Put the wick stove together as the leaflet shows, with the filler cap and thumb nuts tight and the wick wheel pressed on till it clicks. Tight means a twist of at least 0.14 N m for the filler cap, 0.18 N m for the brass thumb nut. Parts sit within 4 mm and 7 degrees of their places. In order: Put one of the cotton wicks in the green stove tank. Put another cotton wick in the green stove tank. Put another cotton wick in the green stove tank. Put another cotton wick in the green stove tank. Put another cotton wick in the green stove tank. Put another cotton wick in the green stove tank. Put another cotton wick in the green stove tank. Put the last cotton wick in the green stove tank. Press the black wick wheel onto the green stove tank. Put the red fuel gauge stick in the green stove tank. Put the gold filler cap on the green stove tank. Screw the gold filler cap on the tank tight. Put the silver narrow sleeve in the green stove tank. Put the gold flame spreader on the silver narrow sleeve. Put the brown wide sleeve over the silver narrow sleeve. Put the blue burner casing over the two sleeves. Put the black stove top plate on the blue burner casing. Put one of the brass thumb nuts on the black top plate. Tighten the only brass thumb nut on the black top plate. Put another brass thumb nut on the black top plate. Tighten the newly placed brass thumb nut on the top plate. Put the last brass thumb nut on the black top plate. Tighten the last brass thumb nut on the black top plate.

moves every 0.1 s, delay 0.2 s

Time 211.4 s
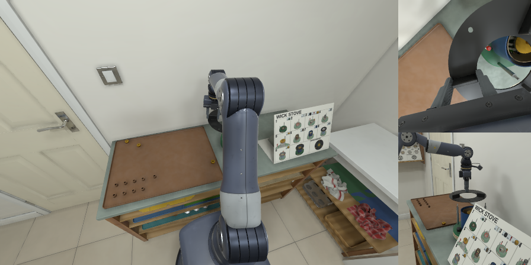C546 R523629408498600500600502491048e527548326 E484545

R540505504
R527513502500501498500
R514517500
R505511499
R501503499
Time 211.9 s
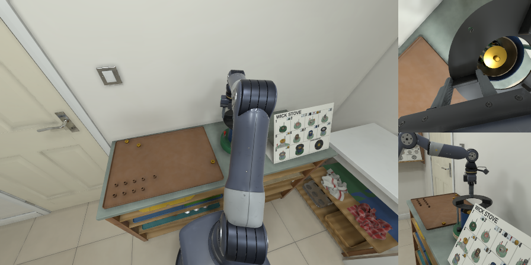C546 R544633410498600500599502488048e536550329 E484545

hold
hold
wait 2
R500497499499500498500
hold
R499498498500500498500
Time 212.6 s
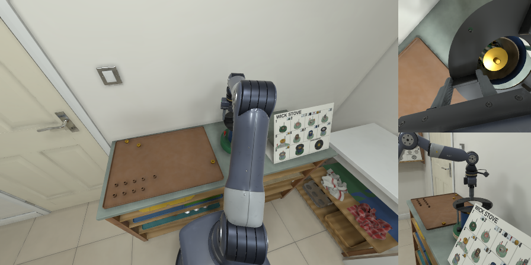C546 R544635411499600500599501488048e537551330 E484545

R500498498
hold
hold
R499501498499500498500
R498504497
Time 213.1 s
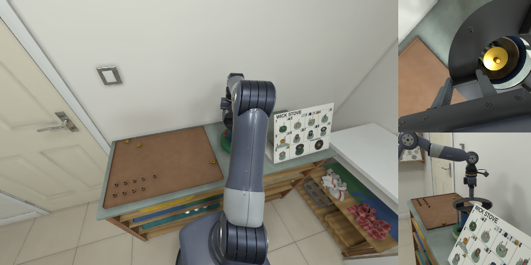C546 R544635410500600500599500488048e537551330 E484545

R499503498
hold
R501497499500501498500
hold
hold
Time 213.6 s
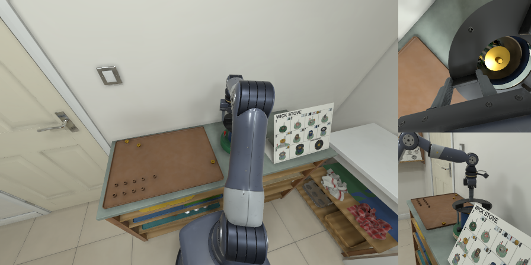C546 R544637410500600499599500487048e536552330 E484545

R501500499
R501502499
R501503499
R500502499
R500501498
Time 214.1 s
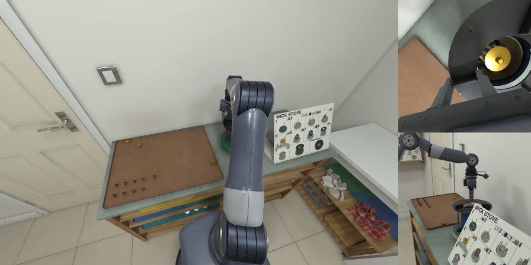C546 R544639410501600500599499487048e536552331 E484545

hold
hold
R500492498
R500485498
R501486499
R501493499
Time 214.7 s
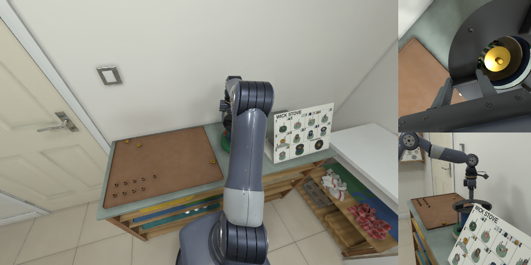C546 R543637410501600499599499487048e536551330 E484545

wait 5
R501497499
hold
hold
hold
R501502499499499499500
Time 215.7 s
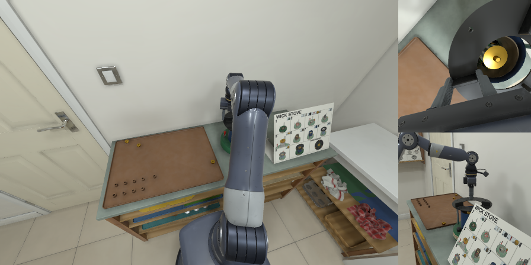C546 R544635410500600499599499487048e536551330 E484545

R501505498
R501503498500499498500
hold
R500497499
hold
hold
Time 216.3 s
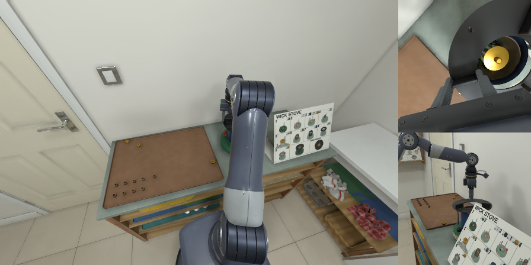C546 R544637410501600499599499488048e536552330 E484545

R501500500
R500502500
R500503500
R500502499
R501501498
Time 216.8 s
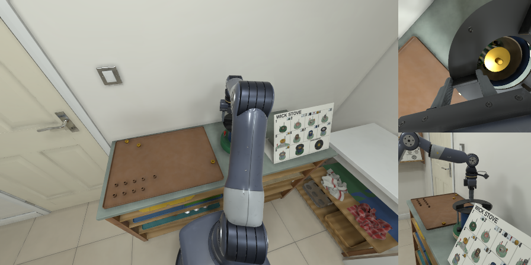C546 R544638410501600499599499488048e536552331 E484545

hold
hold
R500492498
R500485499
R501485499
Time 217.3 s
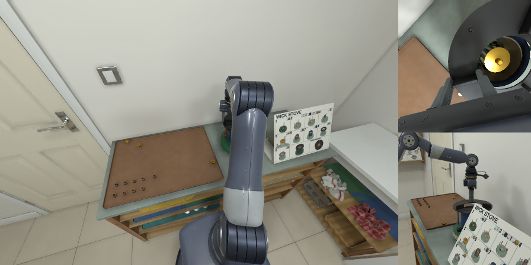C546 R544638410501600499599499488048e536552331 E484545

hold
R501497499
hold
R501498499
R501501499499501499500
R500505499499503499500
R500504500
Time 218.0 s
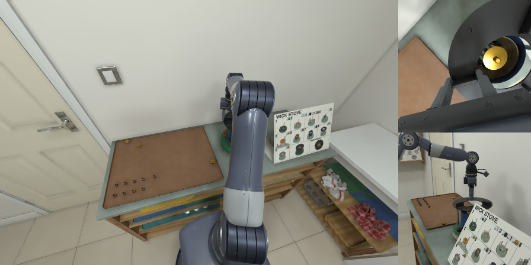C546 R544635410501600499599499488048e536552330 E484545

hold
hold
R501499499
R501502499
R500503498
R500502498
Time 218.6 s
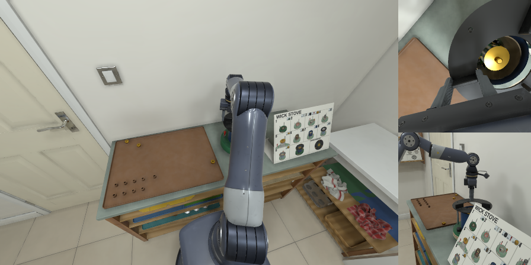C546 R544637411500600498599500486048e537553331 E484545

R500501499
hold
hold
hold
R500502499
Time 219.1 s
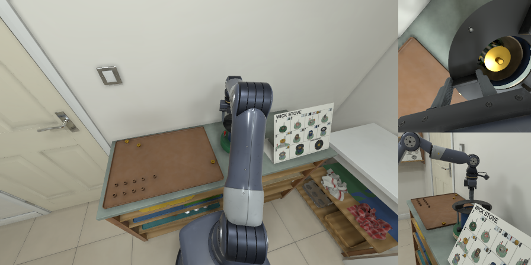C546 R544639410501600497599498486048e536553332 E484545

R500506499
R500509499
R500509499
hold
R500503498
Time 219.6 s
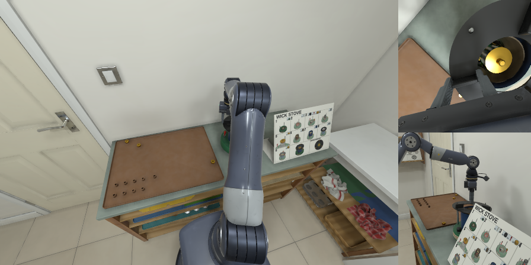C546 R544642411503600498599496486048e536554333 E484545

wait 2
R500495498
R500487498
R500481498
R501480498
R500485498
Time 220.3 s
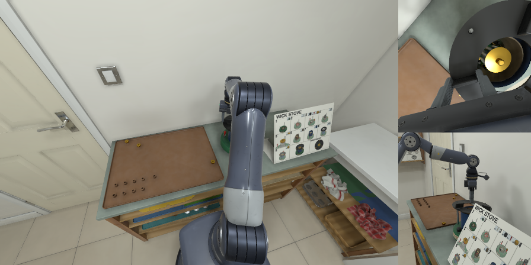C546 R544639411501600498599499486048e536553332 E484545

R500492498
hold
hold
R501502499506498498500
R500505498511496498500
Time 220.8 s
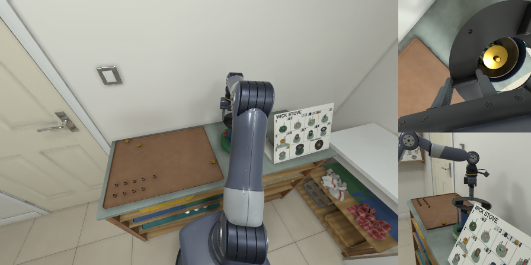C546 R544635410500600498599500486048e536552331 E484545

R500502497508497498500
R501499498
hold
hold
R500500498
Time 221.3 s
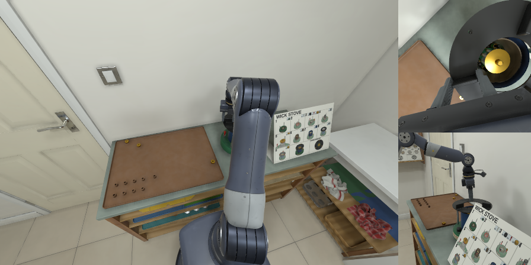C546 R544637410501600509599500490048e536548326 E484545

R500502498
R500503499
R501502499
hold
hold
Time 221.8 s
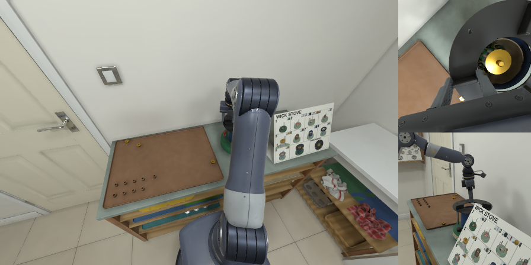C546 R544639410501600510599500489048e536548327 E484545

hold
R500492498
R500485498
R501485499
hold
hold
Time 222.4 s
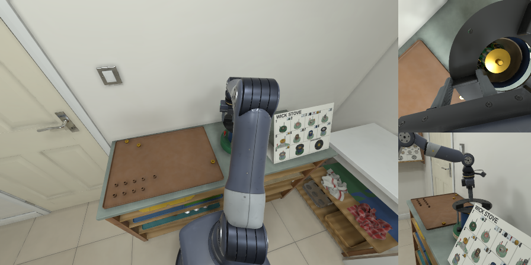C546 R544636410501600509599500489048e536547326 E484545

hold
R502502500499502498500
R503506501499503498500
R502505501
hold
